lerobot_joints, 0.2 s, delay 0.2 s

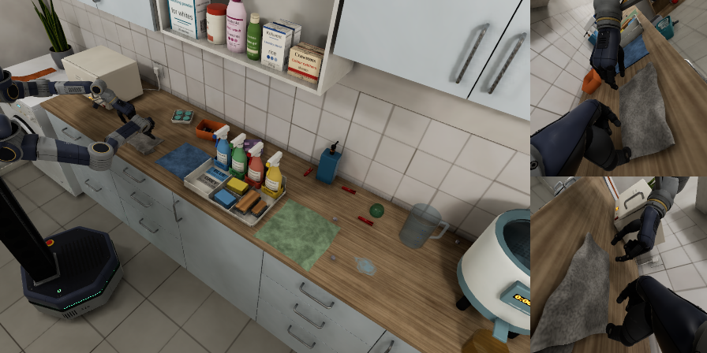R joints 15 72 -90 56 104 -36 -73, 636 48 60, 43 11 -89, -1 99 12, 25, tips 15 19 125, 15 75 125, 6 44 74, -10 40 66, -21 39 59. L joints 56 63 -85 86 70 -52 -22, 566 196 61, 13 3 -99, -69 72 -7, 25, tips 15 -19 124, 15 -75 125, 6 -43 74, -10 -40 66, -22 -39 60. Torso joints 636. Base. Camera 334 -1471 1197, 41 58 -70, 85 -52 7
{"right_j1.pos": 14.9, "right_j2.pos": 72.3, "right_j3.pos": -89.8, "right_j4.pos": 55.7, "right_j5.pos": 104.3, "right_j6.pos": -35.8, "right_j7.pos": -72.9, "right_grip.pos": 26, "right_thumb_x.pos": 14.9, "right_thumb_y.pos": 19.4, "right_thumb_z.pos": 124.5, "right_index_x.pos": 14.9, "right_index_y.pos": 74.5, "right_index_z.pos": 125.3, "right_middle_x.pos": 6.2, "right_middle_y.pos": 43.9, "right_middle_z.pos": 73.6, "right_ring_x.pos": -9.8, "right_ring_y.pos": 40.5, "right_ring_z.pos": 65.7, "right_little_x.pos": -21.2, "right_little_y.pos": 39.2, "right_little_z.pos": 59.4, "left_j1.pos": 55.6, "left_j2.pos": 62.6, "left_j3.pos": -84.6, "left_j4.pos": 86.4, "left_j5.pos": 70.1, "left_j6.pos": -52.2, "left_j7.pos": -21.8, "left_grip.pos": 26, "left_thumb_x.pos": 15.1, "left_thumb_y.pos": -18.9, "left_thumb_z.pos": 124.0, "left_index_x.pos": 15.3, "left_index_y.pos": -74.8, "left_index_z.pos": 125.1, "left_middle_x.pos": 6.2, "left_middle_y.pos": -43.3, "left_middle_z.pos": 74.4, "left_ring_x.pos": -9.9, "left_ring_y.pos": -40.2, "left_ring_z.pos": 65.9, "left_little_x.pos": -21.5, "left_little_y.pos": -39.1, "left_little_z.pos": 59.9, "t1.pos": 635.9, "forward.pos": 0.0, "left.pos": 0.0, "turn_left.pos": 0.0}

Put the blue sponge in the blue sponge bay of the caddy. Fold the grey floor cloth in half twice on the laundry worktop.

{"right_j1.pos": 7.9, "right_j2.pos": 72.8, "right_j3.pos": -84.5, "right_j4.pos": 44.2, "right_j5.pos": 109.5, "right_j6.pos": -45.0, "right_j7.pos": -96.5, "right_grip.pos": 26, "right_thumb_x.pos": 14.9, "right_thumb_y.pos": 19.5, "right_thumb_z.pos": 124.5, "right_index_x.pos": 14.8, "right_index_y.pos": 74.0, "right_index_z.pos": 125.2, "right_middle_x.pos": 6.2, "right_middle_y.pos": 43.8, "right_middle_z.pos": 73.0, "right_ring_x.pos": -9.9, "right_ring_y.pos": 40.5, "right_ring_z.pos": 65.9, "right_little_x.pos": -20.9, "right_little_y.pos": 39.2, "right_little_z.pos": 59.4, "left_j1.pos": 49.9, "left_j2.pos": 66.2, "left_j3.pos": -81.0, "left_j4.pos": 75.3, "left_j5.pos": 84.6, "left_j6.pos": -58.9, "left_j7.pos": -46.6, "left_grip.pos": 26, "left_thumb_x.pos": 15.0, "left_thumb_y.pos": -19.0, "left_thumb_z.pos": 124.0, "left_index_x.pos": 14.7, "left_index_y.pos": -74.6, "left_index_z.pos": 124.9, "left_middle_x.pos": 6.2, "left_middle_y.pos": -43.4, "left_middle_z.pos": 73.9, "left_ring_x.pos": -10.0, "left_ring_y.pos": -40.8, "left_ring_z.pos": 65.4, "left_little_x.pos": -21.1, "left_little_y.pos": -39.3, "left_little_z.pos": 59.5, "t1.pos": 635.8, "forward.pos": 0.0, "left.pos": -0.1, "turn_left.pos": 0.0}
